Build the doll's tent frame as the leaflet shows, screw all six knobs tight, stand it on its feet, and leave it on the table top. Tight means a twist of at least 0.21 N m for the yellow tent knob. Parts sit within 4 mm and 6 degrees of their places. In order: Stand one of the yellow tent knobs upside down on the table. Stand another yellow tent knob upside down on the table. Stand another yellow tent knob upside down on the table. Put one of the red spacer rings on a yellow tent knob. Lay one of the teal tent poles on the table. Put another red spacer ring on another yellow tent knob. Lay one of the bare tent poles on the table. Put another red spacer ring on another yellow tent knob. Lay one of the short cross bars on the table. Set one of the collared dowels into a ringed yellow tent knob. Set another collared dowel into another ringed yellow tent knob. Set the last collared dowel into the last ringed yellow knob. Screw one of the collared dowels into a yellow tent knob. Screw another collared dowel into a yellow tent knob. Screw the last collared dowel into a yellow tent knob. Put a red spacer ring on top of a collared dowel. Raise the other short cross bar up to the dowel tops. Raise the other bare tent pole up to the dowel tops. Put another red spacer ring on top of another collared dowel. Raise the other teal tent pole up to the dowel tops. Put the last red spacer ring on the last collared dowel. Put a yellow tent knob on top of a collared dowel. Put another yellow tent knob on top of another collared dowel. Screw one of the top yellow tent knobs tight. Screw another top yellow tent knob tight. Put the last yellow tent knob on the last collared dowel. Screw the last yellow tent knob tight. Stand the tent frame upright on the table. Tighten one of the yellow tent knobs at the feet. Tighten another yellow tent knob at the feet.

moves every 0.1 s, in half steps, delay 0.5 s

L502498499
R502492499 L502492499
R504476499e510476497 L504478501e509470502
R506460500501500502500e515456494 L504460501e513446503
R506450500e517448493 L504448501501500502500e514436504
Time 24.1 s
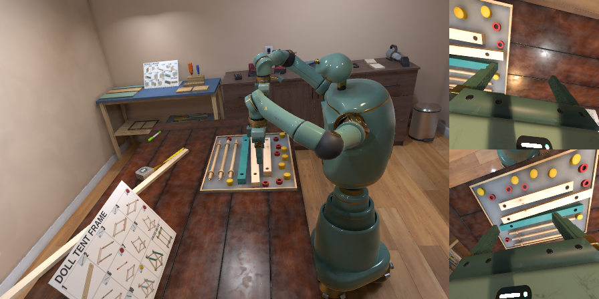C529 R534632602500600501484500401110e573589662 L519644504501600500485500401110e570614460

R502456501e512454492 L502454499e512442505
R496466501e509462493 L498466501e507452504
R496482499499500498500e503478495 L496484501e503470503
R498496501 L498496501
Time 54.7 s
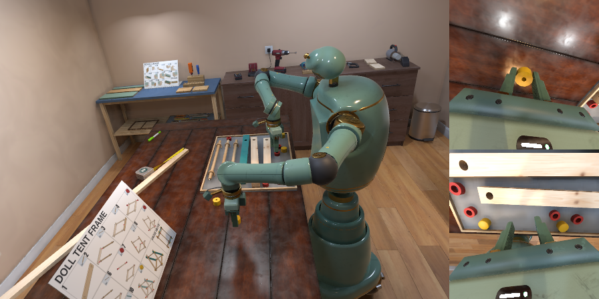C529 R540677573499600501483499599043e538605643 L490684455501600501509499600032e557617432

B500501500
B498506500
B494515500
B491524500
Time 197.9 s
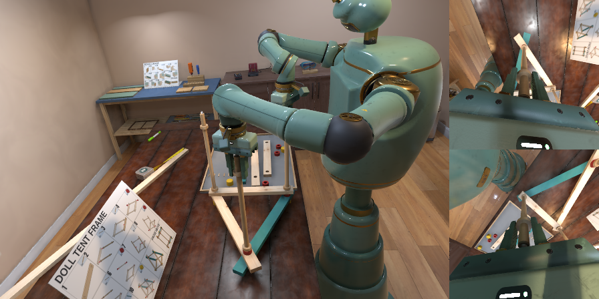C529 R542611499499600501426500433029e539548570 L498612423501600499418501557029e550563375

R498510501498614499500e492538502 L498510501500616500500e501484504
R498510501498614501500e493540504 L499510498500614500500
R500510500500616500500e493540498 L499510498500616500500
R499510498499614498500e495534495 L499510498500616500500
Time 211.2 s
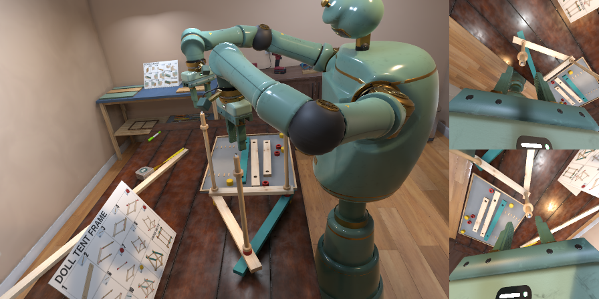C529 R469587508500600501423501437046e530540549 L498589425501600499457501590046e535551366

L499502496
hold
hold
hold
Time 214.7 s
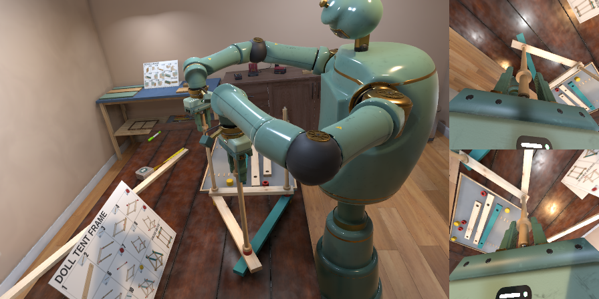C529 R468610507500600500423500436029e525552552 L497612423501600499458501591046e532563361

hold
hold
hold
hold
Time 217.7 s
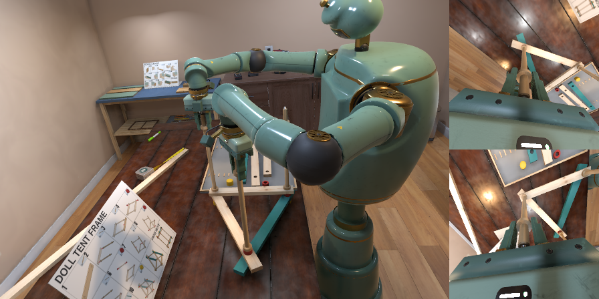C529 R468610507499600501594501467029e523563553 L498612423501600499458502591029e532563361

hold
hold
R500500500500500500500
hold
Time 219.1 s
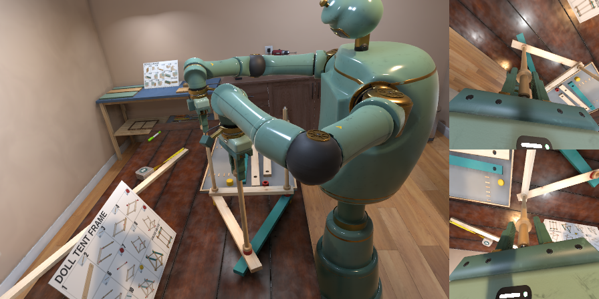C529 R468610507499600501529501404039e523567553 L498612423501600499458501591029e532563361

R500502500500388500500
R500500500500384500500
R502498499500384500500
R502496501500384500500
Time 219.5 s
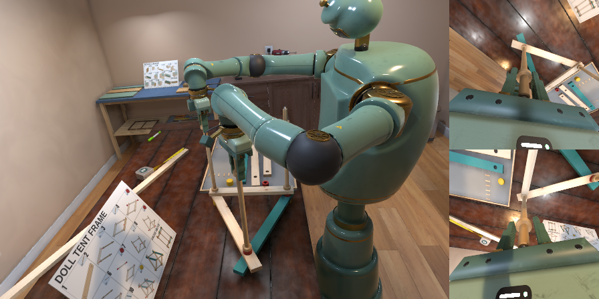C529 R468611507499600501537501407037e523567553 L498612423501600499458501591029e532563361

R502496501500386500500
R502498501500386500500
R500498500500386500500
R500498500500386500500
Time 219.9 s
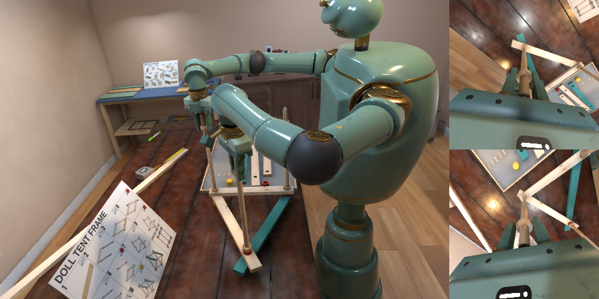C529 R468611507500600501593501464037e523564553 L498612423501600499458501591029e532563361

R502496499500384500500
R502496499500384500500
R502498499500386500500
R500498500500384500500
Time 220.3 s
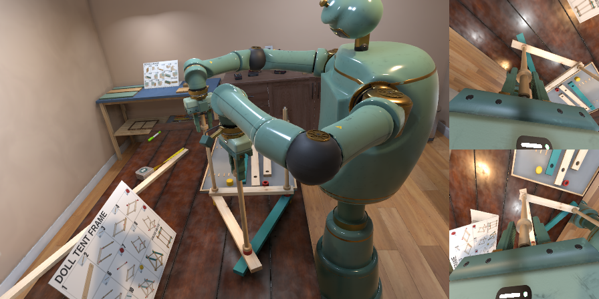C529 R468611507500600501589500546037e523560553 L498612423501600499458501591029e532563361

R500498500500384500500
R502498501498386501500
R502498501498386501500
R501498502500384500500e499498498
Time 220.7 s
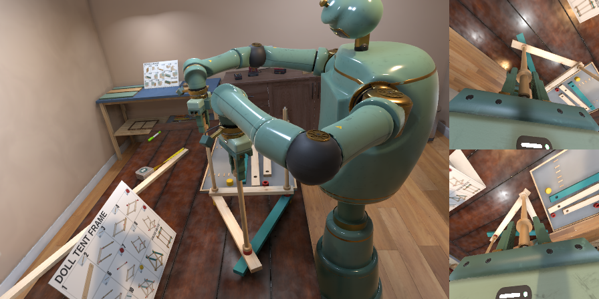C529 R468611507500600501524499597037e524557553 L498612423501600499458501591029e532563361

R499500498500384500500
R501500498500386500500
R502498499500386500500
R502498501500384500500
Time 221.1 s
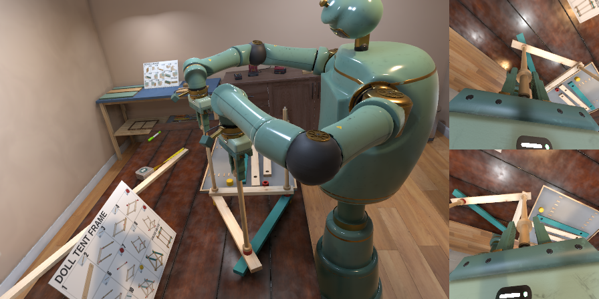C529 R468610507500600501443499582037e524555552 L498612423501600499458501591029e532563361

R501498502500384500500
R501500502500384500500
R502500499500384500500
R502500499500384500500
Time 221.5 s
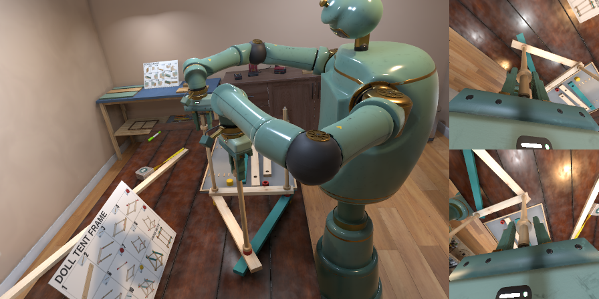C529 R468610507500600501401500511037e524554552 L498612423501600499458501591029e532563361

R502498499500386500500
R502498501500400500500
R502498499500442500500
R501500502500482500463
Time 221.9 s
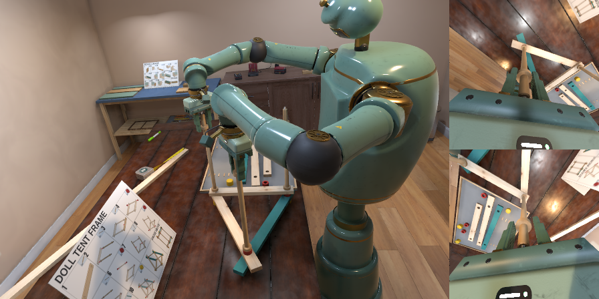C529 R468611507500600501426500432037e525552552 L498612423501600499458501591029e532563361

hold
hold
hold
R502500499500514500500
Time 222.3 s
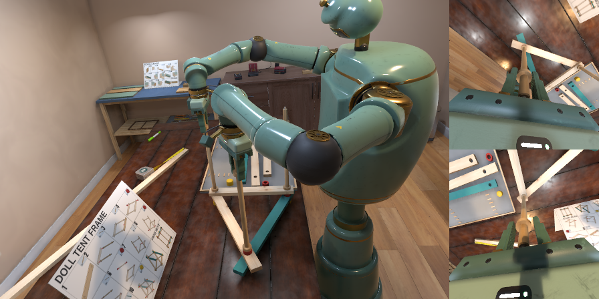C529 R468610507499600501493501400037e525551551 L498612423501600499458501591029e532563361

R502504499500556500500
R500508500500596500500
R500508500500614500500
R500508500499618498500
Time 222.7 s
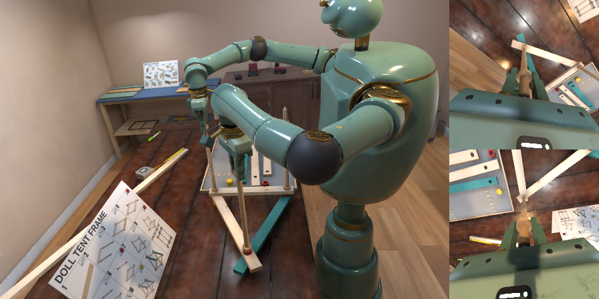C529 R468610507499600501496501400029e525551551 L498612423501600499458501591029e532563361

R500508500499616498500e497518503
R501508502500616500500
R502508501500618500500
R501508502500618500500
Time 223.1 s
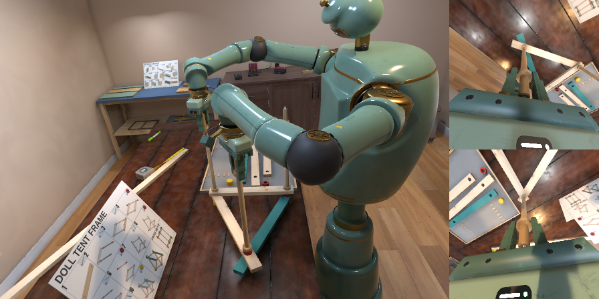C529 R468610507499600501450500413029e525551551 L498612423501600499458501591029e532563361

R500508500500616500500
R500508500500616500500
R500508500500616500500
R501508502500616500500
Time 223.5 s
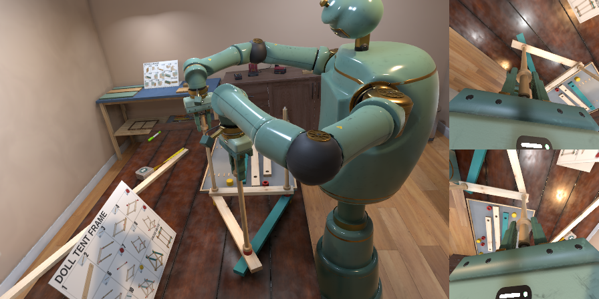C529 R468611507500600501402500481029e525553552 L498612423501600499458501591029e532563361

R500510500500616500500
R500510500500618500500
R500510500500618500500
R501510502498618501500e496522507
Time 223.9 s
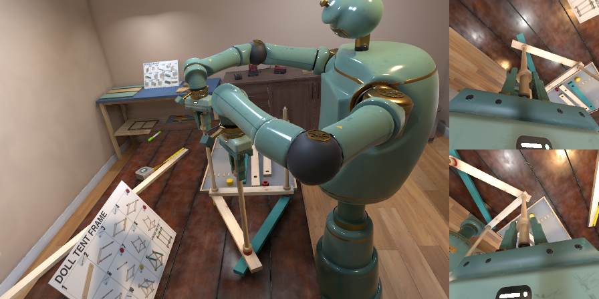C529 R468611507500600501421499561029e524554552 L498612423501600499458501591029e532563361

R501510502498618501500e496524507
R500510500500616500500e496522501
R500510500500618500500
R500510500500616500500
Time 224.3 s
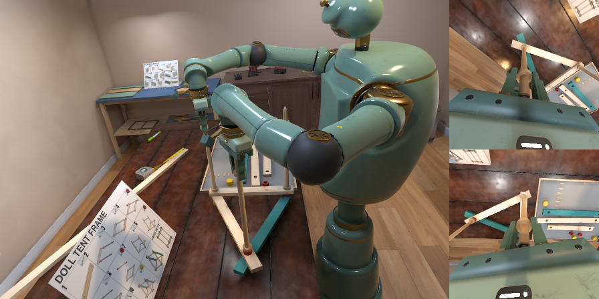C529 R468611507500600501494499600029e524556552 L498612423501600499458501591029e532563361

R500510500498618501500
R500510500498616501500
R501510502498616501500
R501510502499616498500
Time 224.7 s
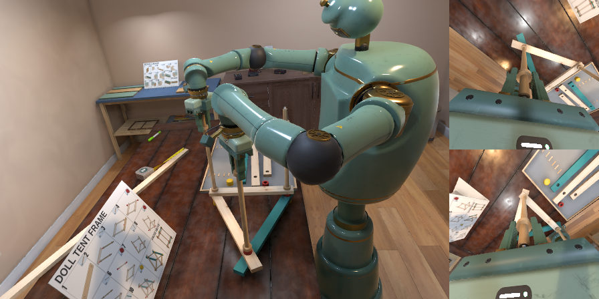C529 R468611507499600501572499570029e524559553 L498612423501600499458502591029e532563361

R500510500499618498500
R500510500500616500500
R500510500500618500500
R501510502498602501500
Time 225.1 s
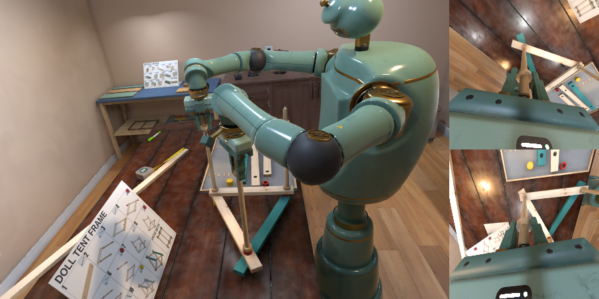C529 R468611507499600501600501492029e523562553 L498612423501600499458501591029e532563361

R501510502498560501500
R500510500499522498500
R500510500499504498500
hold
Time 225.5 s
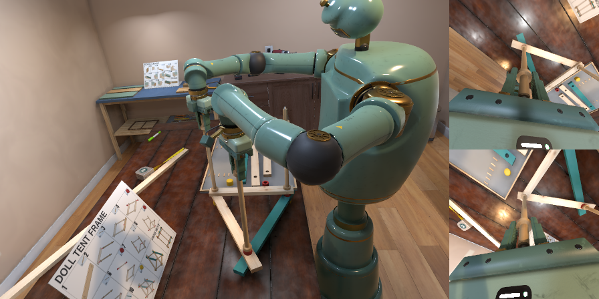C529 R468611507499600501559501419029e523564553 L498612423501600499458501591029e532563361

R500500500500500500500
hold
hold
hold
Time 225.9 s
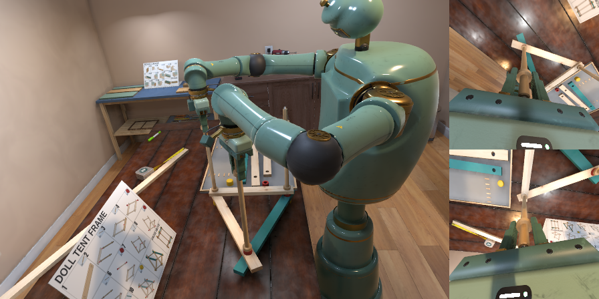C529 R468611507499600501525501403029e523566553 L498612423501600499458502591029e532563361

hold
R500500500500500500510
R500500500500500500508
hold
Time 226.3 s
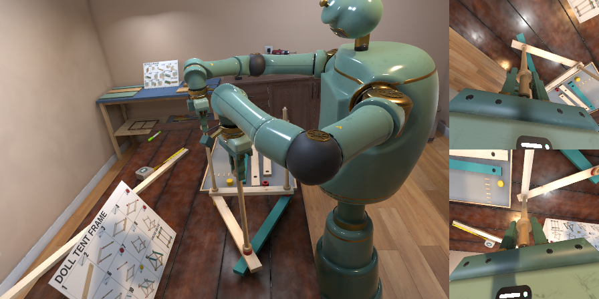C529 R468611507500600501525501403029e523566553 L498612423501600499458501591029e532563361

hold
R502500501500478500500
R502504501500434500500
R502506501500398500500
R502502501500386500500
R502498499500384500500
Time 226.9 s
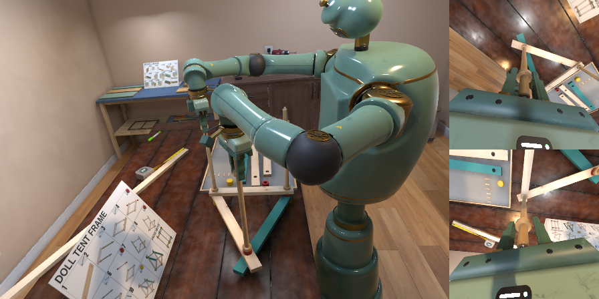C529 R467611507500600501525501403037e523566552 L498612423501600499458501591029e532563361

R500496500500384500500
R500496500500384500500
R502498501500386500500
R502498501500384500500
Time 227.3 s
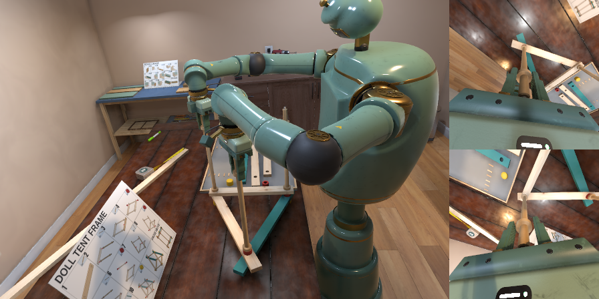C529 R468612507500600501563501422037e523565553 L498612423501600499458501591029e532563361

R501498502500384500500
R500496500500384500500
R502496499500384500500
R502498499500384500500
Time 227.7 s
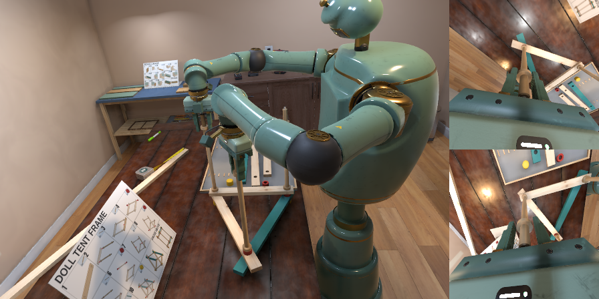C529 R467612507499600501600501496037e523561553 L498612423501600499458501591029e532563361

R502498499500384500500
R500498500500384500500
R500498500500386500500
R502498501500386500500
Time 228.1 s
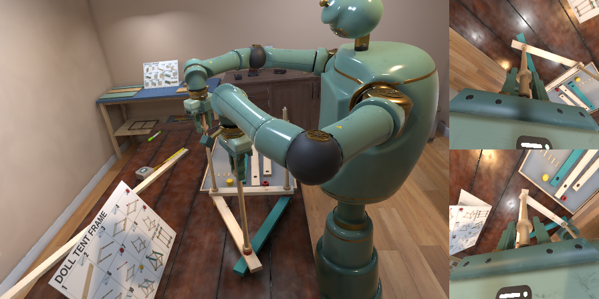C529 R467611507500600501568500573037e524558553 L498612423501600499458501591029e532563361

R502498501500384500500
R502498499500384500500
R500500500500384500500
R500500500500384500500
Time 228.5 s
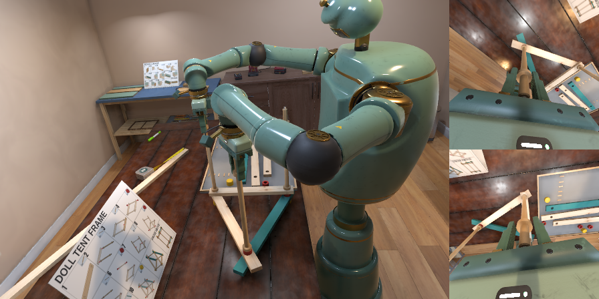C529 R468611507500600501489499599037e524556552 L498612423501600499458501591029e532563361

R501498502500384500500
R502498501500384500500
R502498499500384500500
R502500499499384498500e499502498
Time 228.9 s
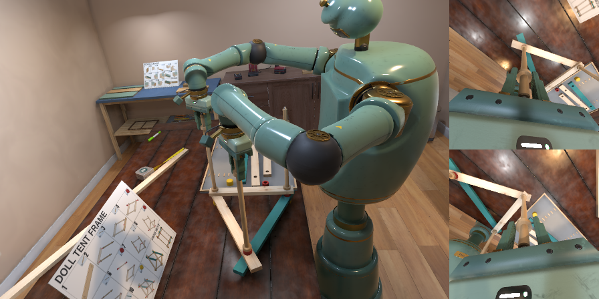C529 R468611507500600501418499557037e524553552 L498612423501600499458501591029e532563361

R502500499499386498500
R501500502500384500500
R501498502500384500500
R502498501500406500500
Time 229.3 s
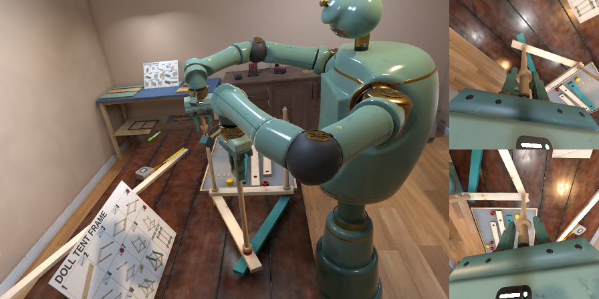C529 R468611507499600501403500476037e525552552 L498612423501600499458501591029e532563361

R502498499500452500500
R500500500500486500463
hold
hold
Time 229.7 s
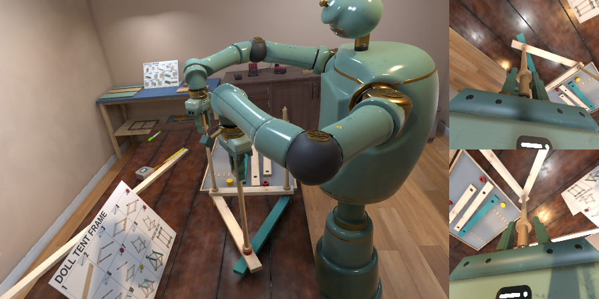C529 R468611507500600501455501411037e525552551 L498612423501600499458501591029e532563361

hold
R502500501500522500500
R502504501500566500500
R501508502500600500500
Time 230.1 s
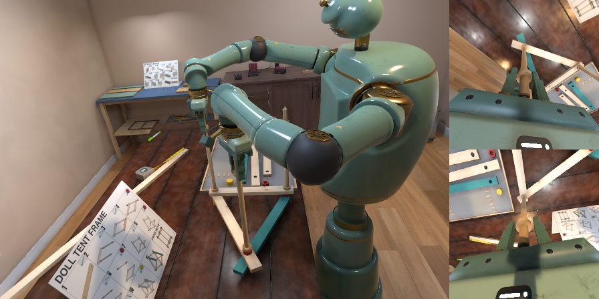C529 R468611507500600501497501400035e525551551 L498612423501600499458501591029e532563361

R500508500500614500500
R500508500500616500500
R500508500500618500500
R501508502500616500500
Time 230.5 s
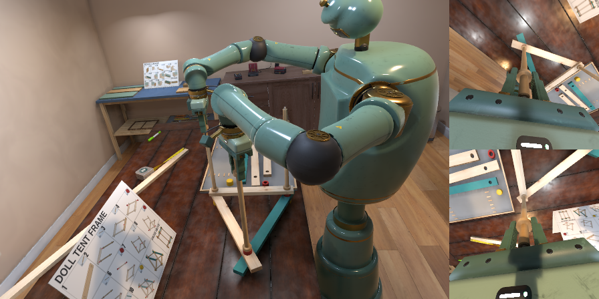C529 R468611507500600501491501400029e525551551 L498612423501600499458501591029e532563361

R501508502500618500500
R500508500500616500500e497518505
R500508500500616500500
R500508500500618500500
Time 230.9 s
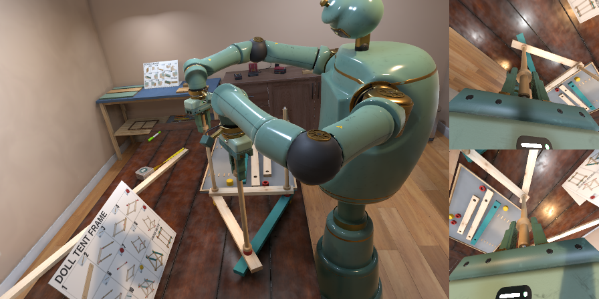C529 R468611507500600501423500436029e525552551 L498612423501600499458501591029e532563361

R501508502500616500500
R501508502500616500500
R500508500500616500500
R500508500500616500500
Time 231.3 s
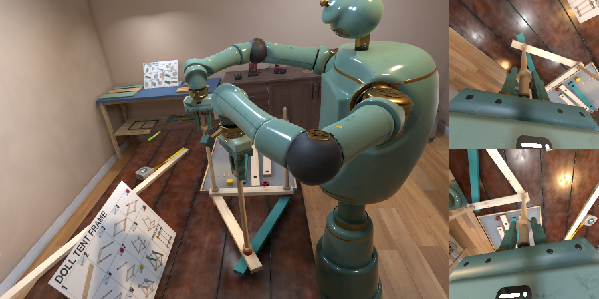C529 R468611507500600501401500516029e524553552 L498612423501600499458502591029e532563361

R500510500500616500500
R500510500500616500500
R500510500500616500500
R501510502500614500500
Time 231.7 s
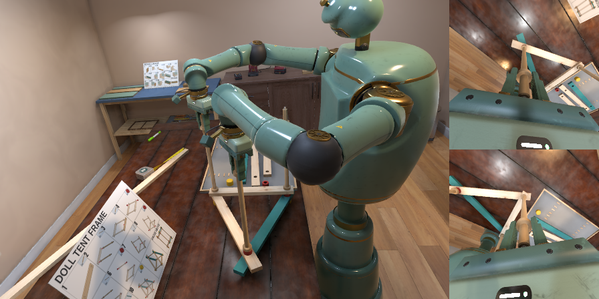C529 R468611507500600501447499585029e524555552 L498612423501600499458501591029e532563361

R501510502500616500500
R500510500500618500500e499524504
R500510500500616500500e499524504
R500510500498616501500e497524505
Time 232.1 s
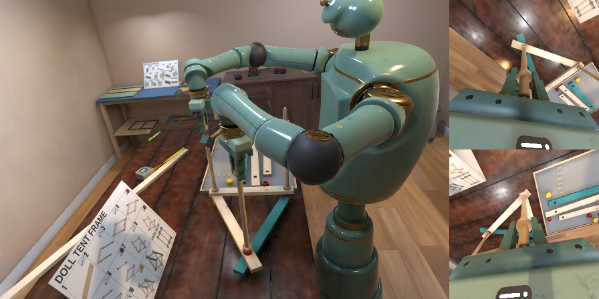C529 R468611507500600501530499595029e524557552 L498612423501600499458501591029e532563361

R501510502498616501500e497520505
R501510502500616500500e496524501
R500510500500618500500
R500510500500618500500
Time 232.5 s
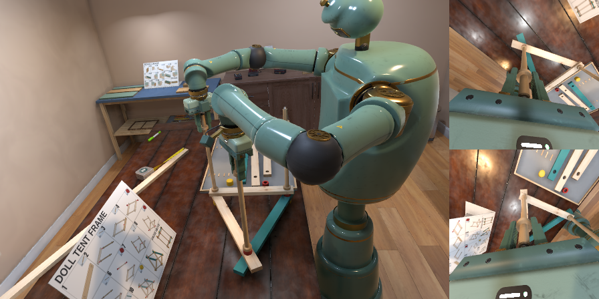C529 R468611507500600501591500540029e523559553 L498612423501600499458501591029e532563361

R501510502500616500500
R501510502500594500500
R500510500498550501500
hold
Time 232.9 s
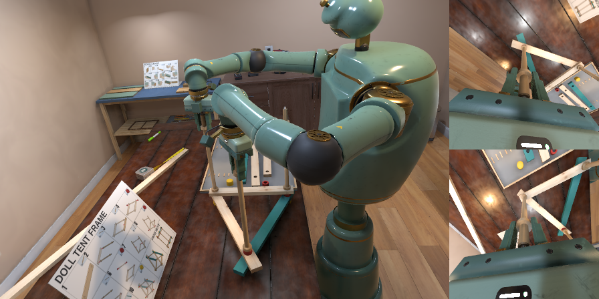C529 R468611507500600501591501459029e523563553 L498612423501600499458501591029e532563361

R500510500499502498500
hold
hold
R500500500500500500500
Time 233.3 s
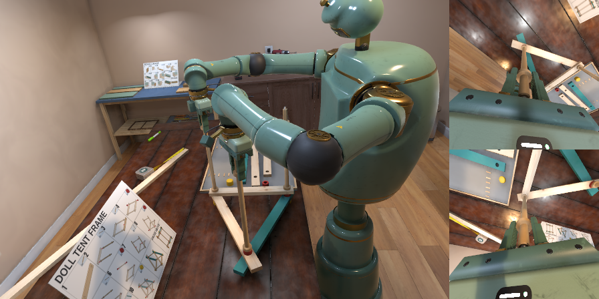C529 R468611507499600501534501406029e523566553 L498612423501600499458501591029e532563361

hold
hold
hold
R502500499500500500510
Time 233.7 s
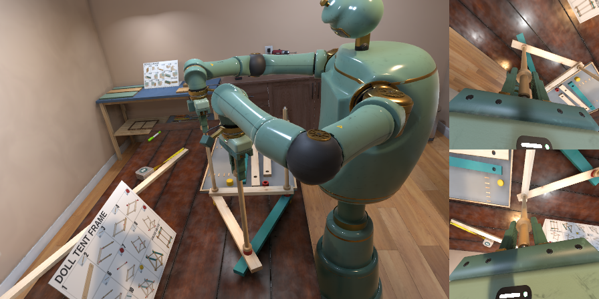C529 R468611507499600501527501404029e523566553 L498612423501600499458501591029e532563361

R501500502500500500508
hold
hold
hold
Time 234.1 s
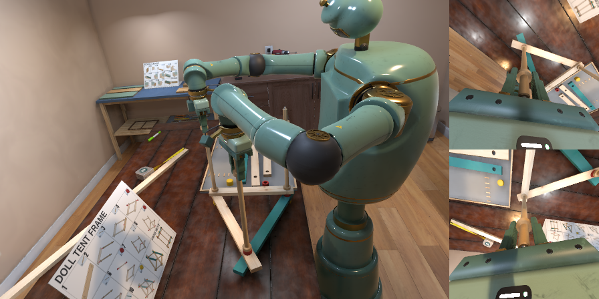C529 R467611507500600501527501404029e523566553 L498612423501600499458501591029e532563361

R502502499500470500500
R504506499500424500500
R502504501500394500500
R502500501500386500500
R502498501500384500500
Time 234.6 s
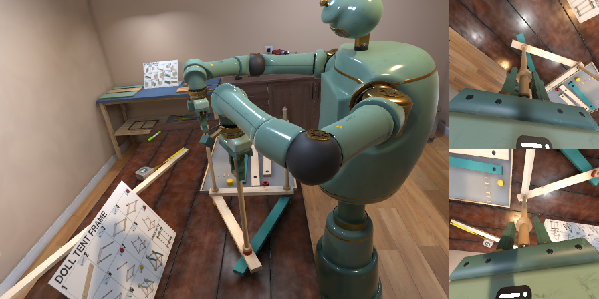C529 R467611507500600501527501404037e523566553 L498612423501600499458501591029e532563361

R502498499500386500500
R500496500500386500500
R500496500500386500500
R501496502500384500500
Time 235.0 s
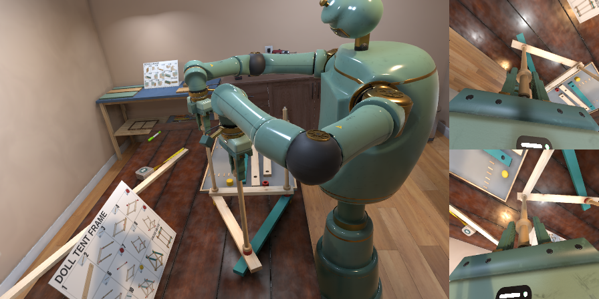C529 R468612507500600501567501426037e523565553 L498612423501600499458501591029e532563361

R502498501500386500500
R502498499500386500500
R500496500500386500500
R500498500500384500500
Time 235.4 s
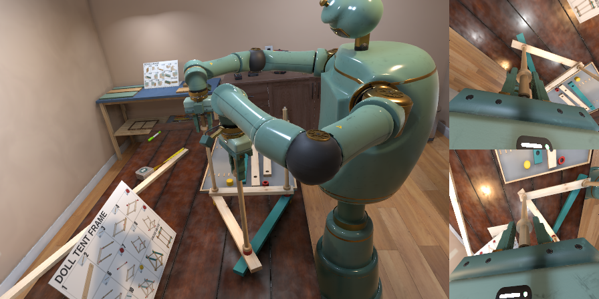C529 R468612507500600501600500502037e523561553 L498612423501600499458501591029e532563361

R502498501500384500500
R502496499500384500500
R501498502500386500500
R500500500498386501500
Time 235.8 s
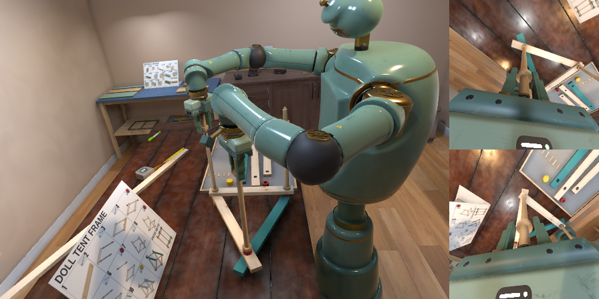C529 R468612507500600501565499576037e524558553 L498612423501600499458501591029e532563361

R500500500498384501500
R502498499500384500500
R502498499500386500500
R502498501500384500500
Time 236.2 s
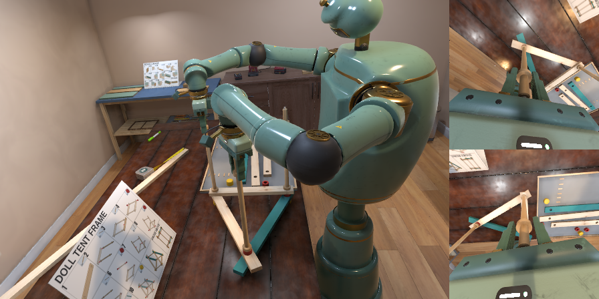C529 R468611507500600501484499599037e524555552 L498612423501600499458501591029e532563361

R502500501500384500500
R501500502500384500500
R500498500500386500500
R502498499500386500500
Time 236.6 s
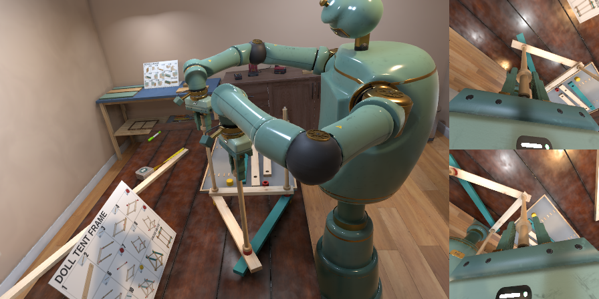C529 R468611507500600501415499553037e524554552 L498612423501600499458501591029e532563361

R502498499500384500500
R502500501500384500500
R501500502500384500500
R500498500500414500500
